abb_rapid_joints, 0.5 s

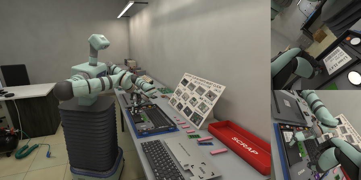R joints 58 94 -38 123 123 -63 6, 450 -249 162, 0 1 -100, 57 82 0, 20, tips 13 23 104, 17 56 105, 3 55 105. L joints 86 4 -59 53 139 -105 -53, 431 -148 35, -7 -8 -99, 84 54 -10, 0, tips 12 -35 103, 18 -42 105, 2 -45 105. Torso joints 179. Base. Camera 616 -1070 534, -19 93 -32, 98 19 -3
T_ROB_R: MoveAbsJ [57.7,94.2,-38.0,123.0,122.9,-62.7,6.1], vmax, fine, tool0;
T_ROB_R: g_MoveTo 19.7;
T_ROB_R: Set_thumb [12.8,23.2,104.1];
T_ROB_R: Set_index [17.3,55.6,105.1];
T_ROB_R: Set_middle [2.9,55.4,105.1];
T_ROB_L: MoveAbsJ [85.8,4.1,-59.1,53.4,139.3,-104.7,-53.5], vmax, fine, tool0;
T_ROB_L: g_MoveTo 0.0;
T_ROB_L: Set_thumb [11.6,-35.0,103.2];
T_ROB_L: Set_index [18.0,-41.9,105.4];
T_ROB_L: Set_middle [1.8,-44.8,104.7];
Set_torso [179.0];
Set_base [0.0,0.0,0.0];

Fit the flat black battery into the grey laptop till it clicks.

T_ROB_R: MoveAbsJ [57.7,94.6,-37.8,123.5,122.8,-62.6,6.4], vmax, fine, tool0;
T_ROB_R: g_MoveTo 19.5;
T_ROB_R: Set_thumb [12.9,23.1,104.1];
T_ROB_R: Set_index [17.3,55.7,105.1];
T_ROB_R: Set_middle [2.9,55.3,105.1];
T_ROB_L: MoveAbsJ [85.7,4.7,-58.9,54.7,139.4,-104.6,-52.7], vmax, fine, tool0;
T_ROB_L: Set_thumb [15.5,-59.8,90.3];
T_ROB_L: Set_index [15.9,-23.7,96.3];
T_ROB_L: Set_middle [3.8,-36.7,100.7];
